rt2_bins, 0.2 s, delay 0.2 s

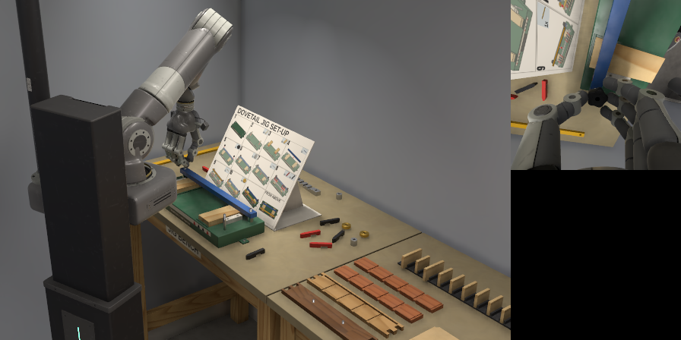R 583 214 115, -3 3 -100, -98 18 4, 31, tips 0 -25 176, 30 21 177, 0 29 179, -30 20 177. Base. Camera -1190 -1150 1053, 78 48 -40, 52 -85 0

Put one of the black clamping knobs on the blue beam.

0 128 128 125 127 130 128 228 128 128 128 128 128 128 128 128 128 128 128 128 128 128 128
